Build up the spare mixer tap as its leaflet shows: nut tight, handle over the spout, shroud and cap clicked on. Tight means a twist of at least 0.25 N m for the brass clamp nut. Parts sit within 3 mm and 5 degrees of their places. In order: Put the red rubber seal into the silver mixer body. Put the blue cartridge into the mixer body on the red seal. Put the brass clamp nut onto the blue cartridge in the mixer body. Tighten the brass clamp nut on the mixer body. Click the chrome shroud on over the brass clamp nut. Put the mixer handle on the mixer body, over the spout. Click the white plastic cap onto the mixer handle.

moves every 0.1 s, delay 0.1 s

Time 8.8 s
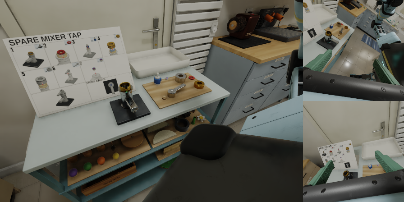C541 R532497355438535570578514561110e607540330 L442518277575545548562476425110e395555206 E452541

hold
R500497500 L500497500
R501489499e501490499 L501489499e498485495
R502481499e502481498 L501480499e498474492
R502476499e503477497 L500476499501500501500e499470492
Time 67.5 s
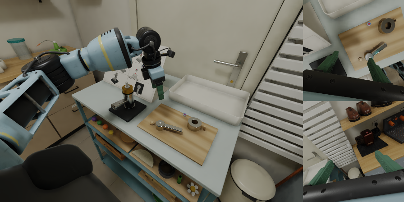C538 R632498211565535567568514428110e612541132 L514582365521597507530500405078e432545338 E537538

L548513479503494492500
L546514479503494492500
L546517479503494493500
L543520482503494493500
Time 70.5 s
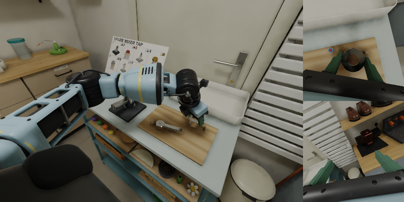C538 R632498211565535567568514428110e612541132 L548599349537591520547500412057e451554338 E537538

L470461515499494500500
L462468518499492500500
L457474520500491500500e465486499
L454481521500491500500e462488497
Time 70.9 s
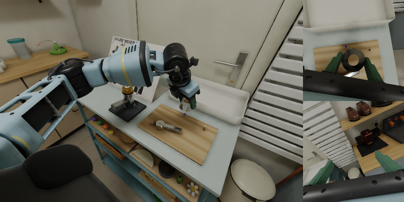C538 R632498211565535567568514428110e612541132 L535583355536591522554499416057e441547339 E537538

L453484522500491500500
L453487523500491501500
L452486523500491501500
L452487522500491500500
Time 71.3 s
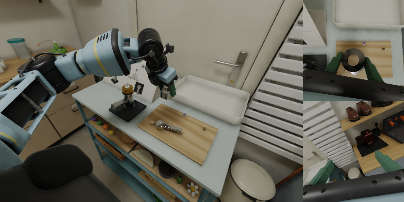C538 R632498211565535567568514428110e612541132 L516575365532591527565500424057e425544337 E537538

L451488522500490500500
L451488522500490500500
L453488522500491500500
L453490522500491500500
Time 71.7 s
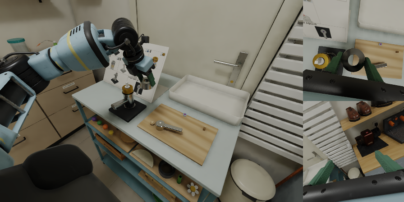C538 R632498211565535567568514428110e612541132 L495570374528591531575500434057e410543332 E537538

L456495521500491501500
L466507516500493501500
L478519510500495500500
L489525505e488503493
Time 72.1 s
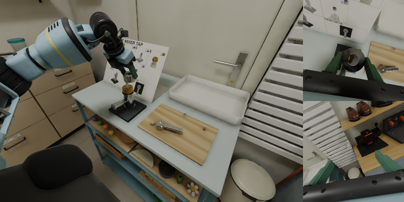C538 R632498211565535567568514428110e612541132 L476570383523591535583500444057e399544327 E537538

L496522502
L500513500
hold
hold
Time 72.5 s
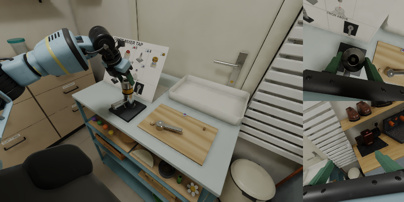C538 R632498211565535567568514428110e612541132 L474577384523591535584500445057e397544325 E537538

hold
L500501500
L500503500
L500505499
L500505499
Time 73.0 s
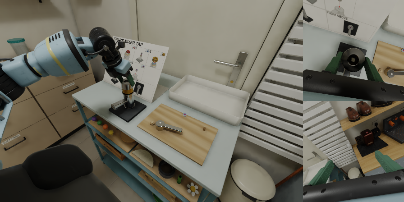C538 R632498211565535567568514428110e612541132 L474578384523591535584500445057e397545325 E537538

L500505500
L500505501
L500505500
L500505500
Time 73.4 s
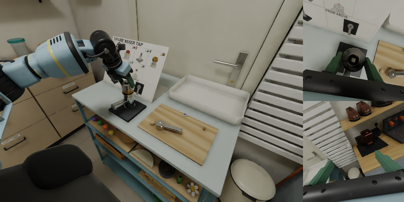C538 R632498211565535567568514428110e612541132 L474580384523591535584500445057e397545325 E537538

L500505500
L500506500
L500505500
L500505500
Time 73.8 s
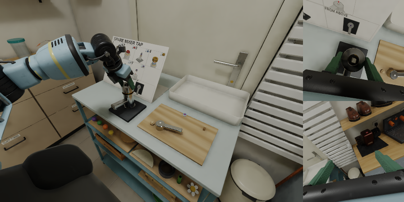C538 R632498211565535567568514428110e612541132 L474583384523591535584500445057e397546325 E537538

L500505500
L500505500
L500505500
L500506501
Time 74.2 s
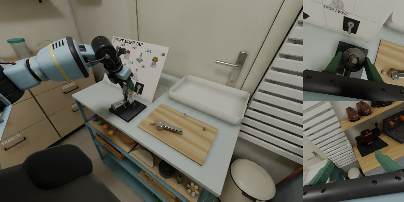C538 R632498211565535567568514428110e612541132 L474584384523591535584500445057e397546325 E537538

L500507501
hold
L500505501
L500504501
L500502501
L500500500
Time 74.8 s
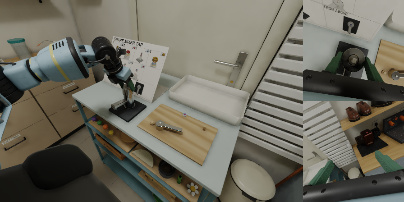C538 R632498211565535567568514428110e612541132 L474584384523590536584500445057e396546325 E537538

L500499500
hold
hold
L500498500500500500515
L500498500500500500509
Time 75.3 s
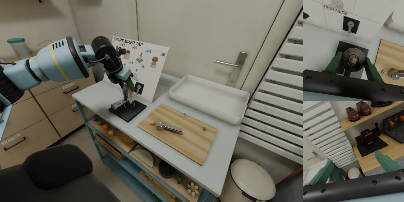C538 R632498211565535567568514428110e612541132 L474584384523591535584500445058e396546325 E537538

hold
L500501500
hold
hold
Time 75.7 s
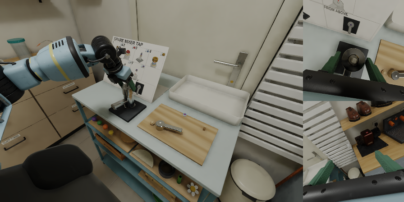C538 R632498211565535567568514428110e612541132 L474584384523591535584500445066e397546325 E537538

L500495500499500500506
L500485500
L503477497500497500500
L509472492500490500500
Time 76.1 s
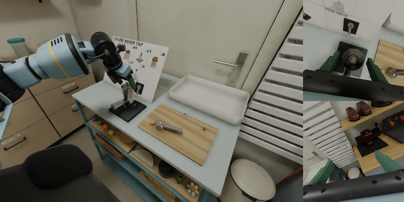C538 R632498211565535567568514428110e612541132 L474580384523591535584500446072e397546325 E537538

L515479486500482500500
L522493481500476500500e521494512
L525507478500472500500
L525512476500470500500
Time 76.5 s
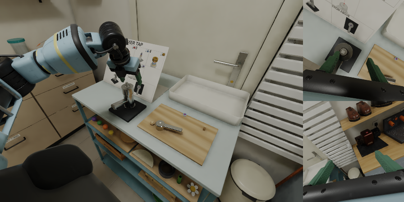C538 R632498211565535567568514428110e612541132 L481574377512591540596500472072e403543329 E537538

L525515475499470500488
L526516475499470500500
L526517474499470500500
L525517474499471500500e541499510
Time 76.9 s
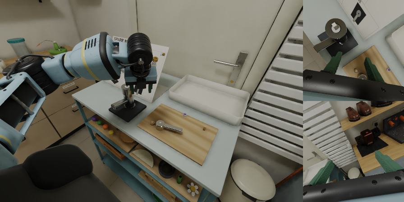C538 R632498211565535567567514428110e612541132 L493581365491592539598500521060e423545336 E537538

L525518474500470500500e540489507
L526519474500470500500e543486505
L526523474500471499500e543484502
L524527475499472499500e539488500
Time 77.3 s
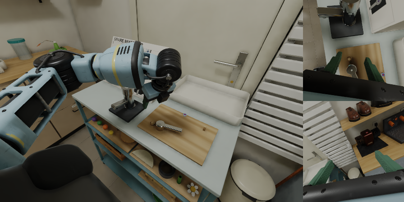C538 R632498211565535567567514428110e612541132 L503589355477592533582501557060e436541338 E537538

L519525480500478499500e531493499
L512526486500486500500e521503499
L506516494500493499500
hold
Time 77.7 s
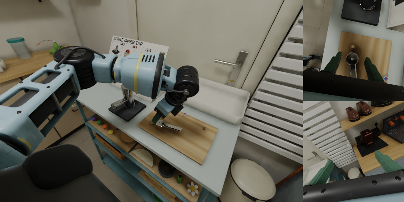C538 R632498211565535567568514428110e612541132 L510600348469592525563500578060e451540338 E537538

hold
hold
hold
L500508500500501500494
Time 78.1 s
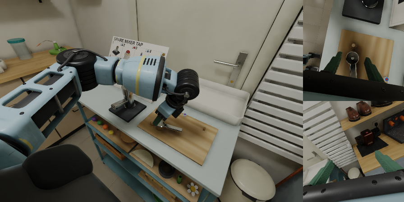C538 R632498211565535567568514428110e612541132 L510600348469592525563500578060e451540338 E537538

L499517500500503500500
L499521500
L500518500
L500511500
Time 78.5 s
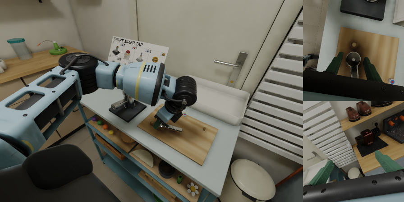C538 R632498211565535567568514428110e612541132 L510607347470592525565500576054e451543338 E537538

hold
hold
L500499500500500500474
hold
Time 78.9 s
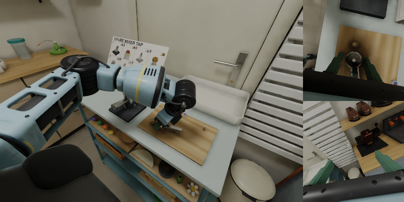C538 R632498211565535567568514428110e612541132 L510609347470592525565500576054e451544338 E537538

hold
hold
hold
hold
L500489500
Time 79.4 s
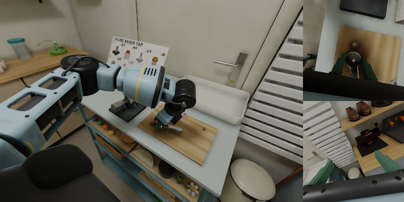C538 R632498211565535567568514428110e612541132 L510609348470592525565500576039e451544338 E537538

L500477501500501500500
L496464505500506500500
L491456510500513500500
L485454516500521500500e472476499
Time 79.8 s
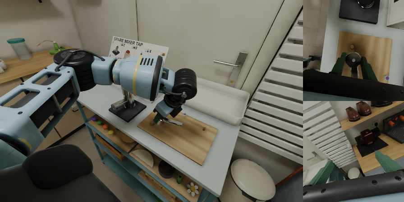C538 R632498211565535567568514428110e612541132 L508597349472592527569500572039e449540338 E537538

L480460520500526501500e464479497
L479467523500529501500e459487496
L479474523499531500500e457492494
L479479523500532500500
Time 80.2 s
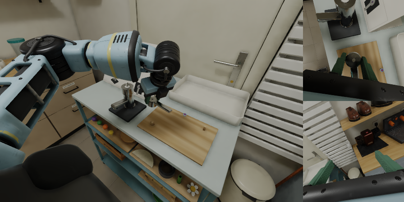C538 R632498211565535567568514428110e612541132 L499580359487592536594500534039e430531336 E537538

L479483523500531500500
L479486522500531501500
L479487522500531501500
L479488521500531500500
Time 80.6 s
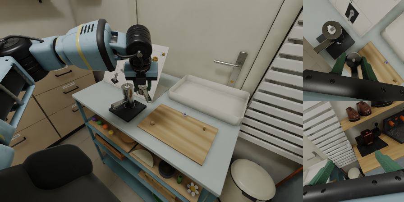C538 R632498211565535567568514428110e612541132 L492574367502592539600500494039e417532333 E537538

L478488520500531500500
L478489520500531500500
L478490520500531500500
L479493519500531500500
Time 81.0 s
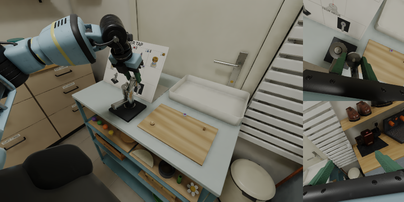C538 R632498211565535567568514428110e612541132 L481569377522592532583499445039e402536327 E537538

L480496518500529500500
L484504514500523500500
L489510509501516501500
L495508504501508501500
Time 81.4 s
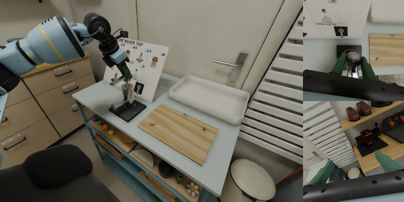C538 R632498211565535567568514428110e612541132 L474570383532592523560500420039e398538325 E537538

hold
L500500500
hold
L500501500
L500502500499501500500
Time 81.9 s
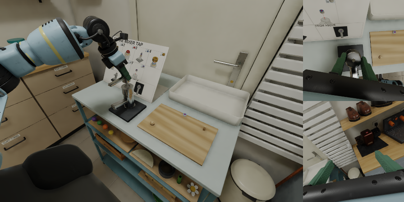C538 R632498211565535567568514428110e612541132 L474570384532592523558500419039e398538325 E537538

L501504499
L501506499500501500500
L500506500e499497498
L500505500e498499499
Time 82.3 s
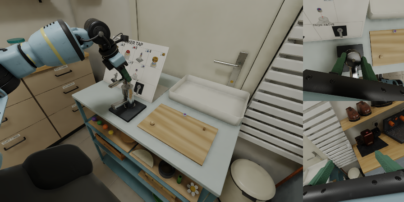C538 R632498211565535567568514428110e612541132 L474573384532592522557500418039e397538325 E537538

L500504500e499500499
L500506500
L500505500
L500506499
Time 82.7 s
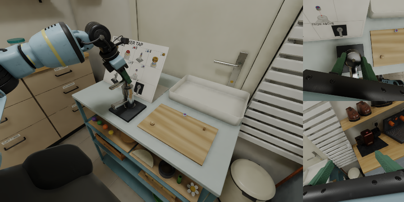C538 R632498211565535567568514428110e612541132 L474575384533592522557500418039e397538325 E537538

L500506500
L500505500
L500505500
hold
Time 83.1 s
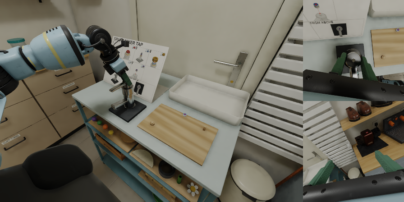C538 R632498211565535567568514428110e612541132 L474577384533592522557500418039e397539325 E537538

L500503500
hold
hold
L500500500500500500500
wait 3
L500500500500500500514
L500500500500500500510
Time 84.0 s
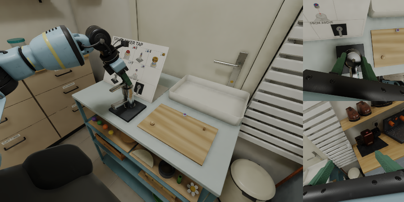C538 R632498211565535567568514428110e612541132 L474577384533592523557500418039e396539325 E537538

hold
hold
L500497500500500500506
L501490500499500501500
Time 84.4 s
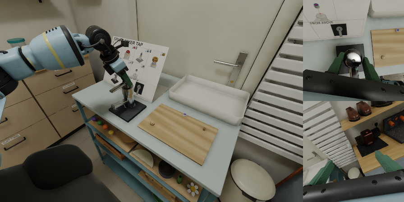C538 R632498211565535567568514428110e612541132 L474577384533592523557500418049e396539324 E537538

L508485498499499501500
L524487495500496500500
L539494491501494499500
L546505489501493499500
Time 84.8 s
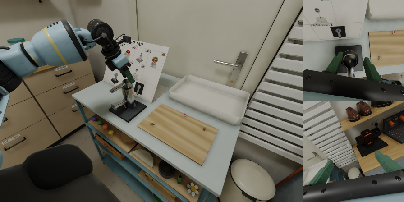C538 R632498211565535567568514428110e612541132 L479572383532592523559499419055e400537327 E537538

L547514489501492499481
L546518489501492500500e531497513
L546518489501493499500e535496513
L547517488500493499500e537498512
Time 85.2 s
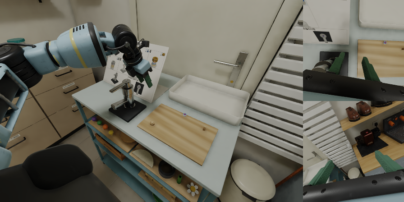C538 R632498211565535567568514428110e612541132 L498577378529592527568500427040e412536332 E537538

L546518488500492499500e539500511
L547518488501492499500
L545518489501493499500
L544521489501493500500
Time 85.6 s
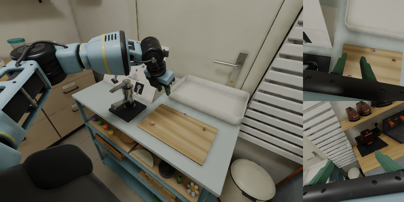C538 R632498211565535567568514428110e612541132 L519585373527591531576500435036e429536337 E537538

L542524490501493500500
L539527490501494499500
L532526492501495499500e532508498
L521524495
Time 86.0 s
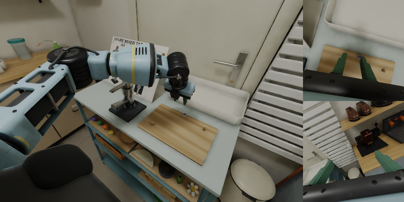C538 R632499211565535567568514428110e612542132 L538597368524591535583500444036e451540338 E537538

L510518498500498500500
L502511499
hold
L500499500
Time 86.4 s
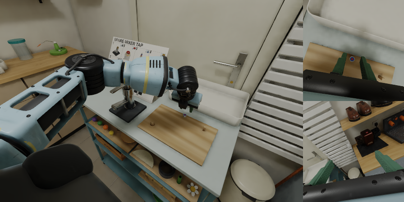C538 R632499211565535567568514428110e612543133 L543604367522591535584500446036e455543338 E537538

hold
L500503500500500500495
L500512499
L500519499
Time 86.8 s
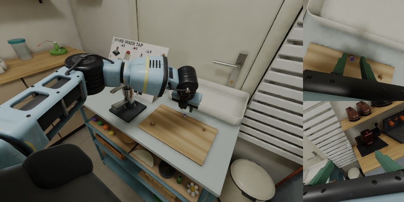C538 R632499211565535567568514428110e612543133 L543605367523591535584500446031e455544338 E537538

L500520500501500499500
L500516500
L499509500500500500500
L500503500
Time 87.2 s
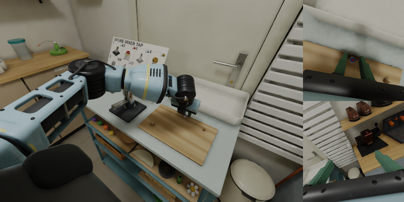C538 R632499211565535567568514428110e612543133 L543612367523590536584500446031e455548338 E537538

hold
L500500500500500500476
hold
hold
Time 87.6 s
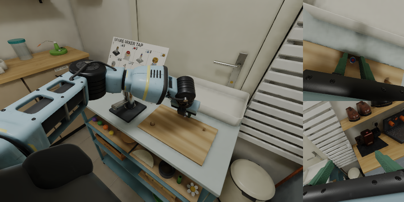C538 R632499211565535567568514428110e612543133 L543612367523591536584500446029e455548338 E537538

hold
hold
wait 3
L500488500
L499475500
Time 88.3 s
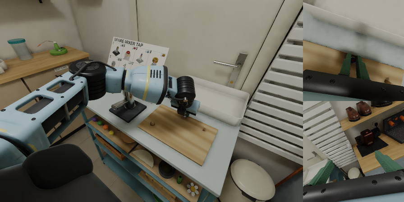C538 R632499211565535567568514428110e612543133 L543612367523591536584500446015e455548338 E537538

L494462502
L487454503500499500500e485475501
L477453506500498500500
L468456508500497500500
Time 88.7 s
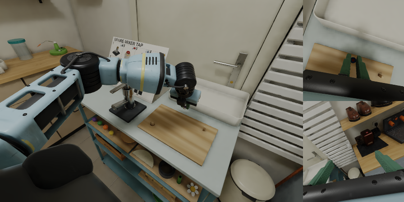C538 R632499211565535567568514428110e612542132 L538594368523590536585500447015e448537338 E537538

L460464511499496500500
L455471512499496501500
L451476513500496501500
L449480513500496500500
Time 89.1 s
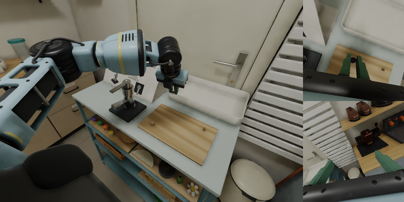C538 R632499211565535567568514428110e612542132 L521579373521590537587500451015e432533337 E537538

L448483513500495500500
L448484514500495501500e460498489
L448484514500496501500e461498487
L447484513500496500500e463500486
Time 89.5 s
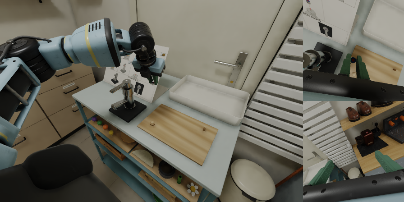C538 R632498211565535567568514428110e612542132 L501572377519590539590500457015e418532334 E537538

L449487512499495500500
L453493512499495500500
L466503509
L479510506500498501500
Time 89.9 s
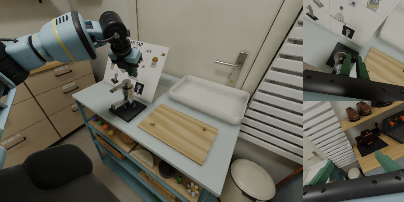C538 R632498211565535567568514428110e612541132 L480567383517591539593499462015e403534328 E537538

L491509503
hold
hold
hold
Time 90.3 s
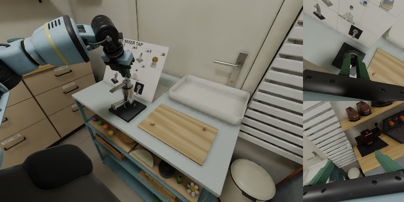C538 R632498211565535567568514428110e612541132 L474570385515591539593500464015e400535326 E537538

L500501500
L500503499
L499505499
L499505499
L499505499
